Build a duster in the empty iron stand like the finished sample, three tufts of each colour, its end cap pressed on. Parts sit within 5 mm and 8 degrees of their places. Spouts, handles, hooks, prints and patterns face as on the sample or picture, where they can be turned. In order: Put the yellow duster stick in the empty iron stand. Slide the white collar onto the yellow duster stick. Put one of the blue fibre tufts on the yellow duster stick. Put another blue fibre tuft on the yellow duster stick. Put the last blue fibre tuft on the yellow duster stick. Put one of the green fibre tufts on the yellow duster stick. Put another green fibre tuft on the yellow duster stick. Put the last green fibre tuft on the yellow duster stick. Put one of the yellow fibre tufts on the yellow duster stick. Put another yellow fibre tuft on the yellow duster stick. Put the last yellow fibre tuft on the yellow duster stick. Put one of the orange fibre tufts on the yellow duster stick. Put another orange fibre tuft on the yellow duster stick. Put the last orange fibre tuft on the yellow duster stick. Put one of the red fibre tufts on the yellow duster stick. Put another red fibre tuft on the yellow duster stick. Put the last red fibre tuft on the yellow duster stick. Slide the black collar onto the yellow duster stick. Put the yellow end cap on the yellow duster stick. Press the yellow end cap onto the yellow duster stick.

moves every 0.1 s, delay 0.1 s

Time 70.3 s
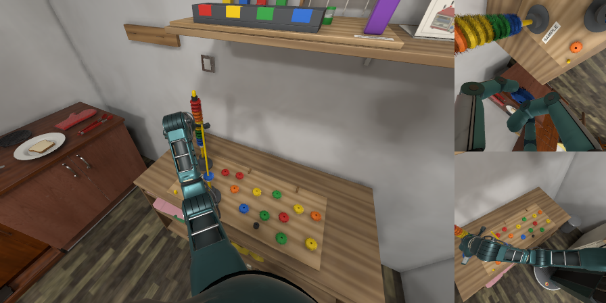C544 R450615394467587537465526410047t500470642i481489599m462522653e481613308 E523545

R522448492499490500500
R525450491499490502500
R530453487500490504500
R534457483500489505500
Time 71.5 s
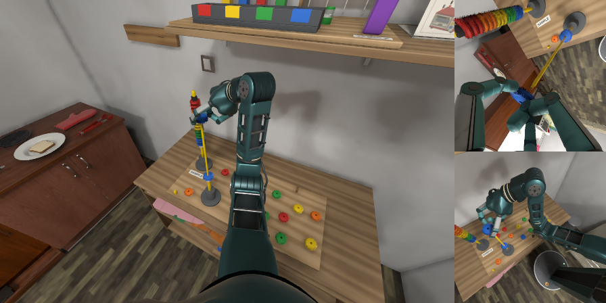C544 R483579370441578520500525403047t500470642i481489599m462522653e514600319 E523545

hold
R500500500
hold
R500504500
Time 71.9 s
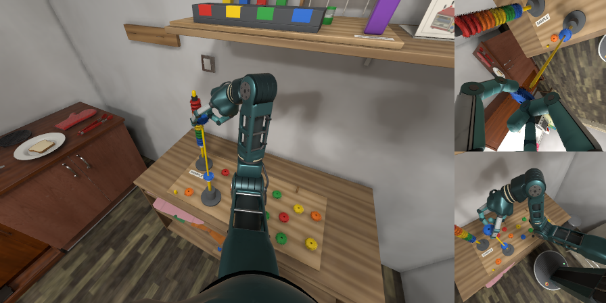C544 R483580370440578519501525403047t500470642i481489599m462522653e515601319 E523545

R500508501
R500510501
R500509500
R500509500
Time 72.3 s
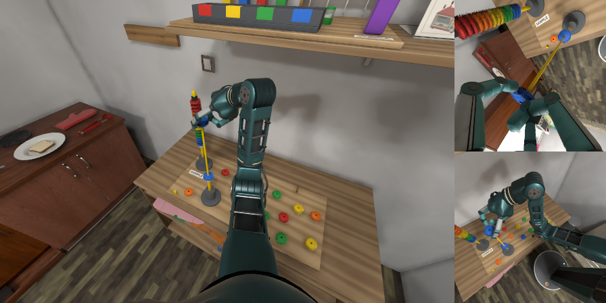C544 R483583370440578519501525403047t500470642i481489599m462522653e515603318 E523545

R500508500
R500508500
R500506500
R500504500
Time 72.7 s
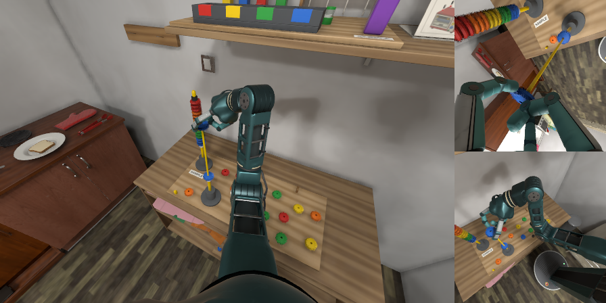C544 R483586370440578519501525403047t500470642i481489599m462522653e514606316 E523545

hold
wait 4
R499500500
hold
hold
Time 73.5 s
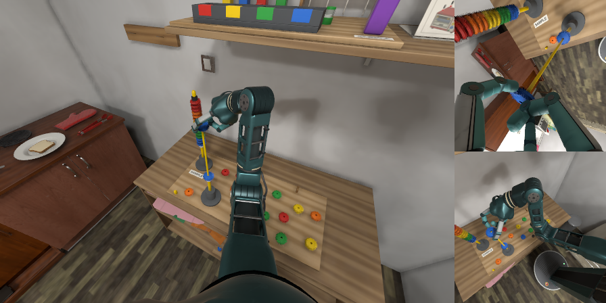C544 R483587370440578519501525403047t500470642i481489599m462522653e514607316 E523545

R500500499
hold
R500501500
R500508500500502500500
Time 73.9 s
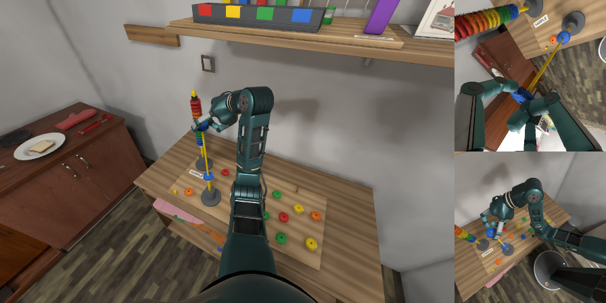C544 R483587370440578519501525403047t500470642i481489599m462522653e514607316 E523545

R500517499500505500500
R500528498500509500500
R500537497499513500500
R499545496499515500500
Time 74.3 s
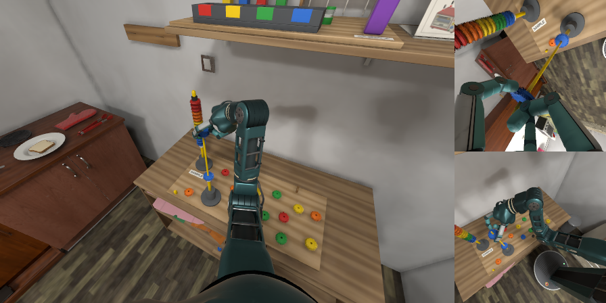C544 R483596370442578525492524403047t500470642i481489599m462522653e513613312 E523545

R499550497500516500500
R499553497500516500500
R499552497500517500500
R498551497499517500500
